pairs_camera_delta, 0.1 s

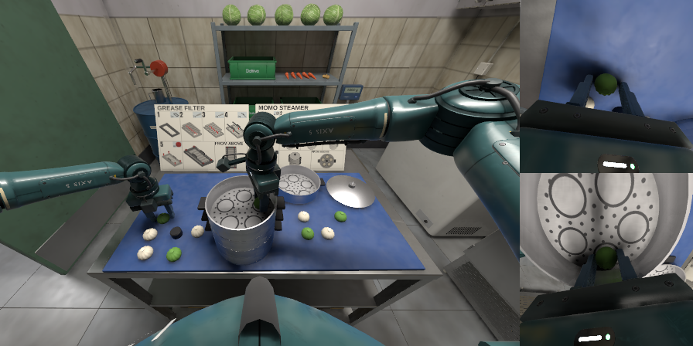R 2 78 475, 0 77 64, -32 -61 72, 36. L -332 148 591, 0 76 65, 96 -17 21, 48. Base. Head 0 40. Camera 526, 0 -77 -64

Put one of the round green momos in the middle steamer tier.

R: position x=+0 y=+1 z=+1 rotation rx=-0.1 ry=+0.0 rz=+0.0 grip=-4 | L: position x=-1 y=+2 z=+2 rotation rx=+0.1 ry=-0.1 rz=+0.0 | base forward=+0 left=+0 turn_left=+0.0
